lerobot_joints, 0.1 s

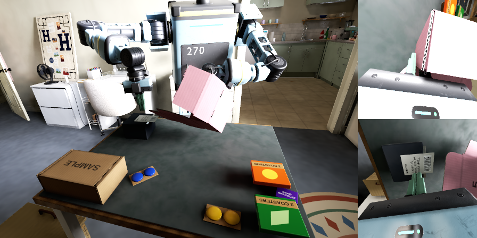R joints 116 70 -119 120 -96 69 -121, 385 -341 142, 4 4 -100, 14 99 4, 0. L joints 70 8 -88 103 14 -92 -27, 456 -45 97, 67 -4 -74, 65 -45 61, 9. Torso joints 490. Base. Camera 1116 -242 419, -90 7 -43, 10 99 -6
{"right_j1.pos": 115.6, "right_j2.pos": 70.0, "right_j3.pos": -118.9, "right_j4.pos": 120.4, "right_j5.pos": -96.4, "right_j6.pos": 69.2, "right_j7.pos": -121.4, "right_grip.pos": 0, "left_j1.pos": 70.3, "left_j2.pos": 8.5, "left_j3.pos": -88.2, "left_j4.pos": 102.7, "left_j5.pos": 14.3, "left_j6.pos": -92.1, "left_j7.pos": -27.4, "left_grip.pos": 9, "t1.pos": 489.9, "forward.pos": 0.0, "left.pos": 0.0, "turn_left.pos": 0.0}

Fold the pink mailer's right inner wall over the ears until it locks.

{"right_j1.pos": 115.7, "right_j2.pos": 69.9, "right_j3.pos": -118.9, "right_j4.pos": 120.4, "right_j5.pos": -96.5, "right_j6.pos": 69.4, "right_j7.pos": -121.2, "right_grip.pos": 5, "left_j1.pos": 69.6, "left_j2.pos": 9.2, "left_j3.pos": -87.4, "left_j4.pos": 103.2, "left_j5.pos": 14.4, "left_j6.pos": -91.1, "left_j7.pos": -26.4, "left_grip.pos": 0, "t1.pos": 489.9, "forward.pos": 0.0, "left.pos": -0.1, "turn_left.pos": 0.0}
